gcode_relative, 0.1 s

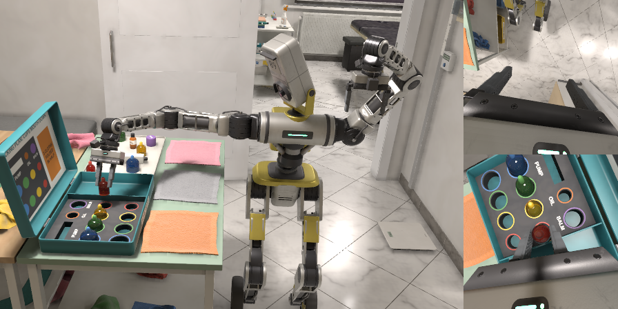R 303 -707 116, 49 -8 -87, -16 -99 0, 34. L 288 184 441, 0 0 -100, 0 100 0, 110. Base. Camera 1758 -276 955, -90 1 -43, -1 100 5

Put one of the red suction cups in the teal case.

T1 G91 G1 X1.1 Y0.4 Z-6.0 A0.0 B0.1 C0.3 S31.4
